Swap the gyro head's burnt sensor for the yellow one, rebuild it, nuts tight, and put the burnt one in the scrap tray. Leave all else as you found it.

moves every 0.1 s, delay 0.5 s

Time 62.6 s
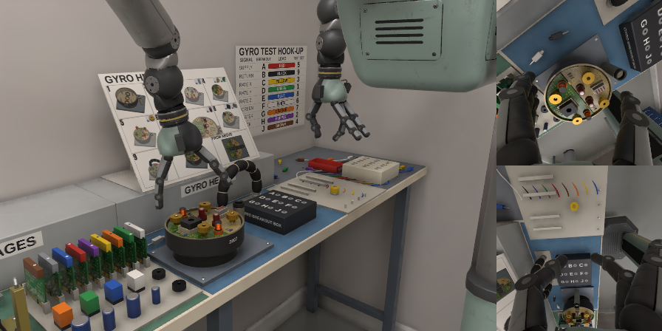C516 R553555522500600500575500434036t500472644i523601630m500526647r477601631e617454541 L471572458519598504596481519126t500576645i523426647m500426646r477426646e445455395

L507500461
L510500457499498499500r500510504e491504474
L510500459r500511505e490510470
L507499466m500510505r500503502e492508472
L487500482i500508503e495503481
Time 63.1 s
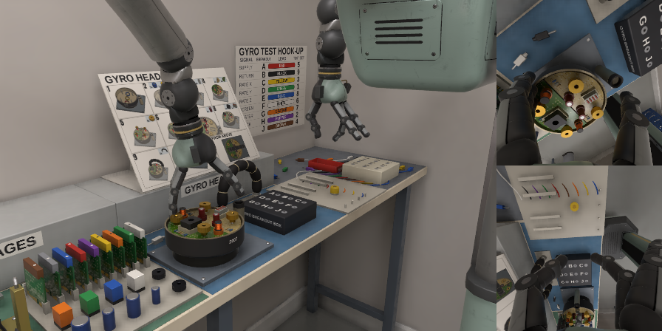C516 R553555522500600500575500434036t500472644i523601630m500526647r477601631e617454541 L478578459518598505597481518126t500576645i523426647m500426646r477421644e446460399

L464499506i500506503m500501501r500499500
L467500529i500502501
L485500544r500500499
L512499544
L532498531
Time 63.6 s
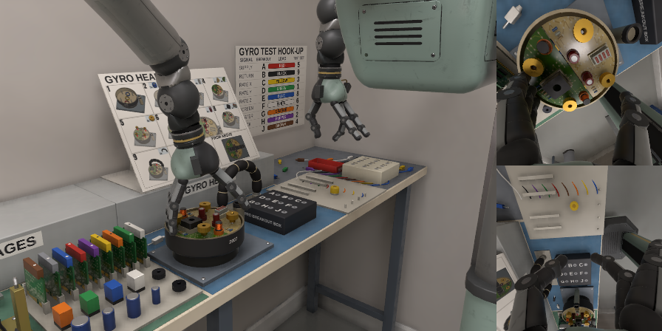C516 R553555521500600500575500434036t500472644i523601630m500526647r477601631e617454541 L480578440519598504597481518126t500576645i523423646m500426647r477427647e441461385

L528498503r500499500
L513499477
L507500462
L509500458r500511505
L510500459r500512505
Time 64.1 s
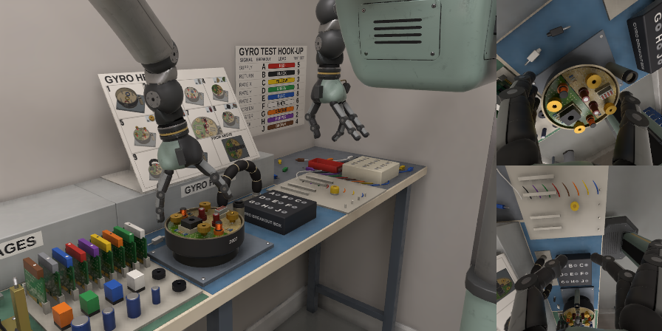C516 R552555522500600500575500434036t500472644i523601630m500526647r477601631e617454541 L474579458519598504596480519126t500576645i523426647m500426647r477427647e444462394

L507500466m500510504r500504502
L487500481r500500499
L464500505i500507503m500501500r500498499e500494498
L466500528i500502500e506497521
L485499544e510503536
